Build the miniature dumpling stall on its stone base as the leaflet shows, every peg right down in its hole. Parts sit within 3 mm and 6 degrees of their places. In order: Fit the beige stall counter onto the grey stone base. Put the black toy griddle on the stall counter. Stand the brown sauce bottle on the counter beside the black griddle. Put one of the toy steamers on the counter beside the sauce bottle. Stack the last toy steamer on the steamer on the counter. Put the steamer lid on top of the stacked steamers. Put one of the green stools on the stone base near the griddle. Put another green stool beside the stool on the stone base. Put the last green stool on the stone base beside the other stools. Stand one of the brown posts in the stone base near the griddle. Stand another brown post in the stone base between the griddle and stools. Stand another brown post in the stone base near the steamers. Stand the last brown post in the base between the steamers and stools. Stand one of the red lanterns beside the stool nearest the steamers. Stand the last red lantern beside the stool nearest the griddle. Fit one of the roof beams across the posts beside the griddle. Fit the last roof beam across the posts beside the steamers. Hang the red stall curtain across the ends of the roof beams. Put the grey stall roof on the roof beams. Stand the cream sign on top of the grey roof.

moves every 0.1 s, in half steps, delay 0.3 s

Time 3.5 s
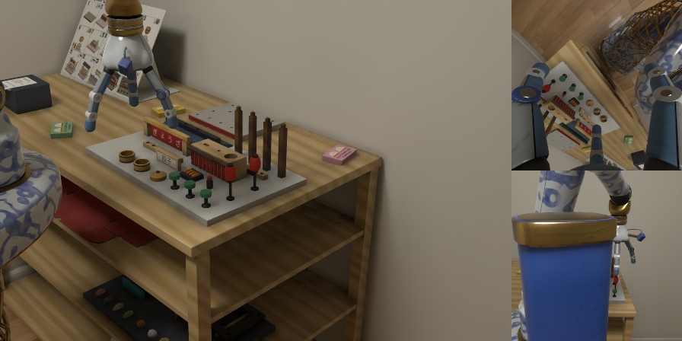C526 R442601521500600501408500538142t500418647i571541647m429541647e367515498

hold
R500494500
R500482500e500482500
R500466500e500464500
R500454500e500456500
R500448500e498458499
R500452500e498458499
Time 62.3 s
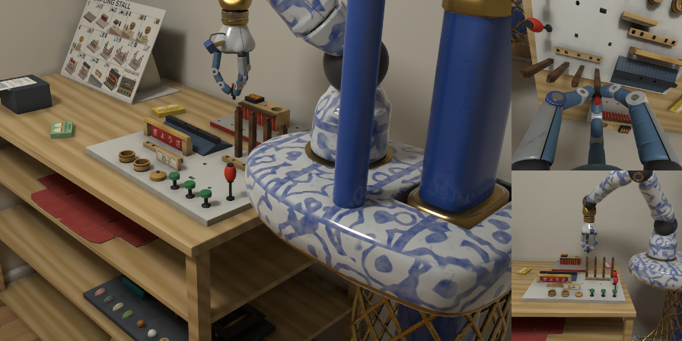C526 R487613602499600501457499590010t500487646i512507646m489506646e481515526

R535510602504484502500e514534589
R536514600504484502500e522536588
R534520599504484502500e527542586
R533526596502484501500e531550586
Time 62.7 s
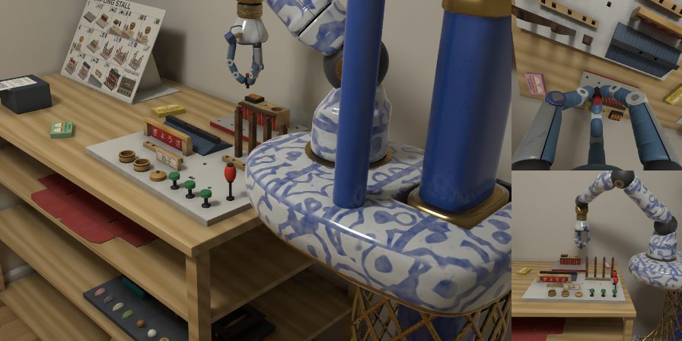C526 R496614628498600501445498584010t500487646i512507646m489506646e483523552

R532536594502486501500e535556584
R527548586504490502500e535560575
R519554562504494502500
R512554538
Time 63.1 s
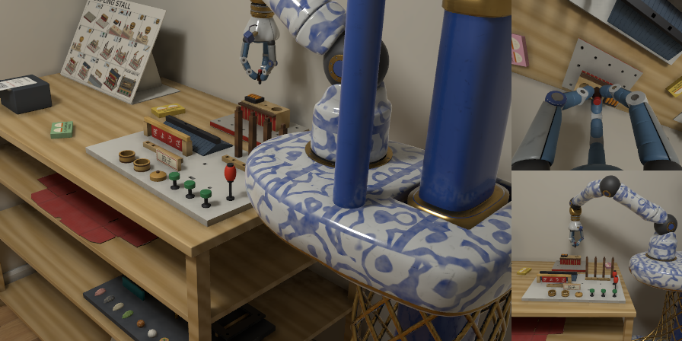C526 R503619647498600501437498577010t500487646i512507646m489506646e488531567

R504544518
R499532506
R499516502
hold
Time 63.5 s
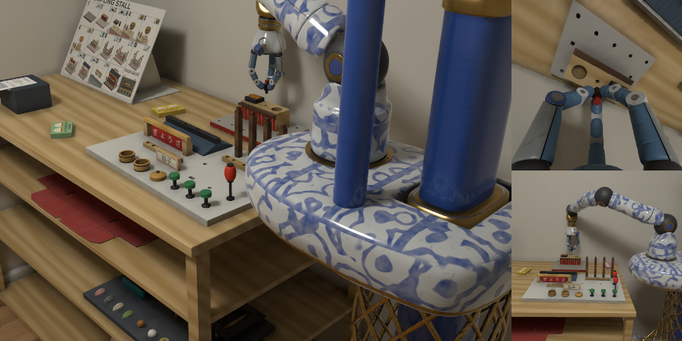C526 R507631659497600501434497575010t500487646i512507646m489506646e495544582

hold
R498500499
hold
hold
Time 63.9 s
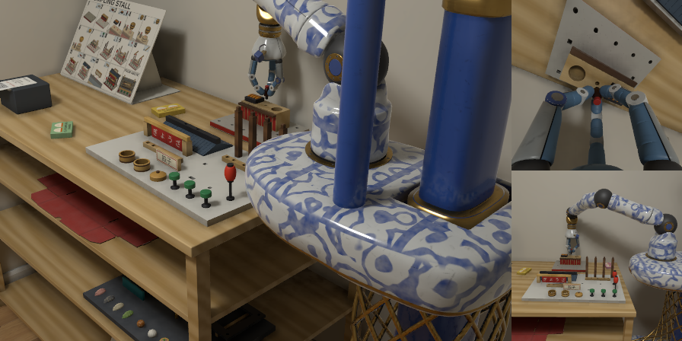C526 R507633659497600502434497575010t500487646i512507646m489506646e495545582

R500500500
R500504500
R500508500
R499508502
R499508502499500497500
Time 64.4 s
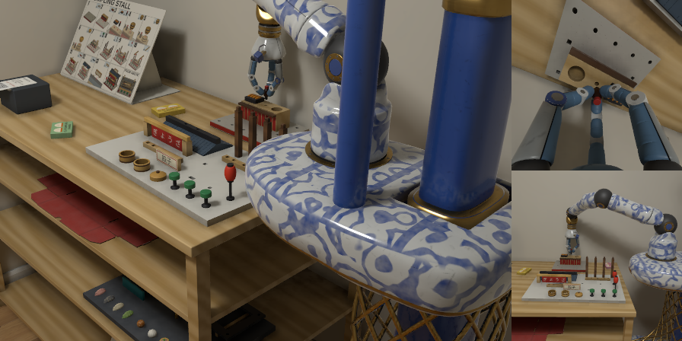C526 R507634659497600502434496575010t500487646i512507646m489506646e495545582

R500508500
R500508500
R500510500
R500512500
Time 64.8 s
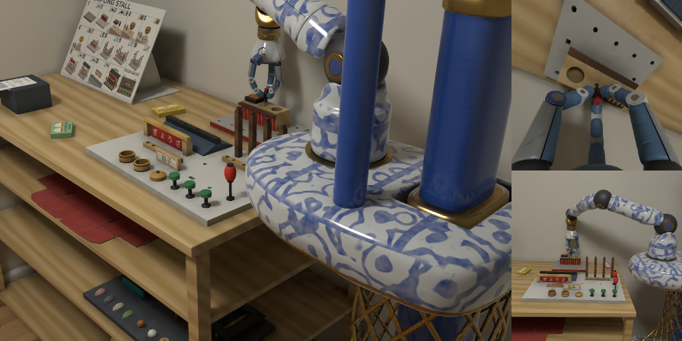C526 R507636659498600502434498575010t500487646i512507646m489506646e494546582

R500512500
R500510500m507494496
R498510499
R498510499
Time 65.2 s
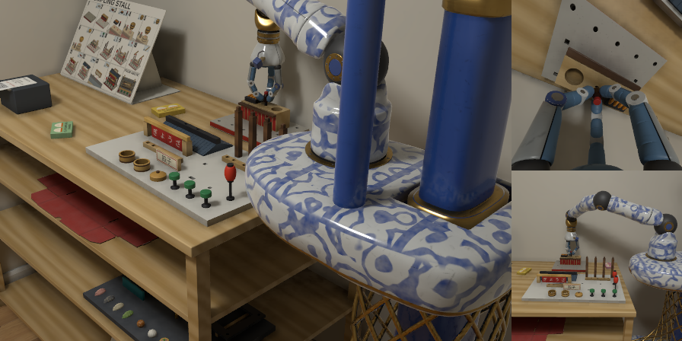C526 R507638659498600502434498575010t500487646i512507646m489506646e494547583

R500508500
hold
hold
R500500500t500504498i495497498m505496497
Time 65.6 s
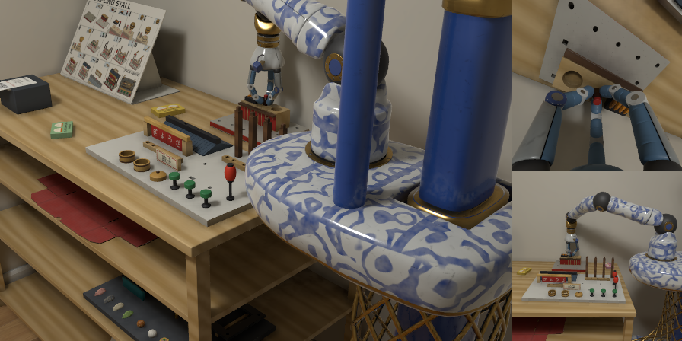C526 R507640659498600502434498575010t500487646i512507646m488506646e494549583

Rt500501499i499499499m501499499
Rt500499500i501500500m499500500
R500498500t500499500i501501500m499501500
R500494500t500498500i502501500m498501500
R500488500t500498500i502501500m498501500
R499472497t500494500i505503500m494503500e495490493
R496454495t500489500i510506500m490506500
